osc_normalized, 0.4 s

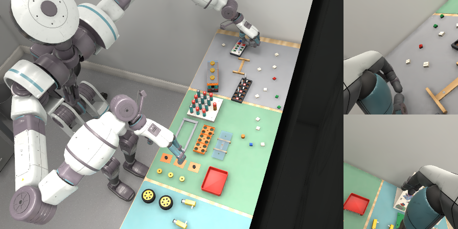R 629 -121 409, 0 0 -100, 100 0 0, 119, tips 21 -14 152, 30 130 154, 6 130 155. L 544 807 75, 7 9 -99, -100 -3 -7, 0, tips 24 -46 133, 28 -70 135, 9 -55 89. Base. Camera 1128 -562 1558, -40 42 -82, 83 54 -14

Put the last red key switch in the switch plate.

[0.000, 0.000, 0.000, 0.000, 0.000, 0.000, -1.00, 0.000, 0.000, 0.000, 0.000, 0.000, 0.000, 0.000, 0.000, 0.000, 0.552, -0.251, 0.006, -0.060, 0.059, -0.177, 1.00, 0.000, 0.000, 0.000, 0.000, 0.000, 0.000, 0.000, 0.001, 0.011, 0.000, 0.000, 0.000]
